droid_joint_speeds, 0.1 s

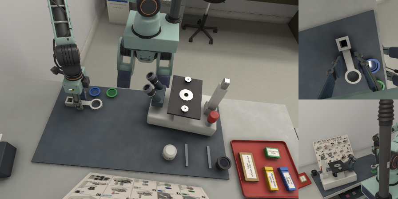R joints 80 58 65 114 -72 59 112, 411 -251 32, 0 -8 -100, -100 -2 0, 42. Torso joints 358. Base. Camera 862 56 767, -56 -1 -83, -9 99 5

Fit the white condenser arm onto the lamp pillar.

[0.00, 0.00, 0.00, 0.00, 0.00, 0.00, 0.00, 0.90, 0.000, 0.000, 0.000, 0.00]
